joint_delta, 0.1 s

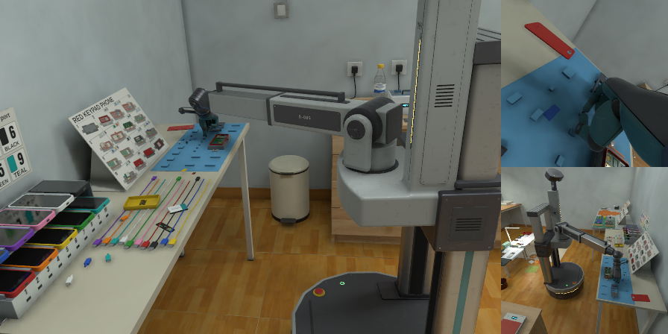R joints 39 88 284 -32 -68 61, 655 -589 788, -1 0 -100, -5 -100 0, 0, tips 18 38 104, 19 55 103, 7 33 78, -8 29 70, -17 31 62. Torso joints 517. Base. Camera 288 1173 1405, 9 -91 -40, -99 -7 -7

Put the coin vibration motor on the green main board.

R500502500501498498500t500503498i501497498m500500500r500500499l500500500
